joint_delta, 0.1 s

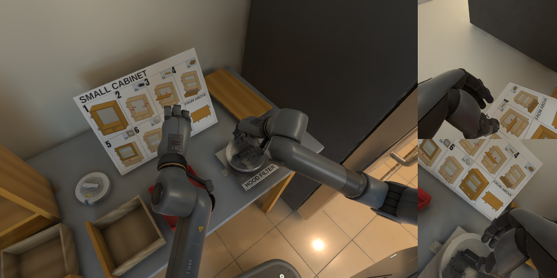R joints 21 18 -39 115 6 -87 37, 535 -31 116, 1 0 -100, 97 23 1, 26, tips 17 25 124, 25 68 125, 6 68 125, -15 69 121. L joints -2 32 -19 127 -10 -26 21, 587 166 256, 81 -8 -57, -50 40 -77, 28, tips 17 -24 124, 26 -69 125, 6 -69 125, -15 -69 121. Torso joints 670. Base. Camera 194 233 745, 53 -21 -82, -38 -92 -1

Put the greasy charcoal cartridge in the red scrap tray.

R472507485476481551505499t500500500i500498500m500498500r500498500 L501500500499500500500499t500500500i500500500m500500500r500500500 B500500500
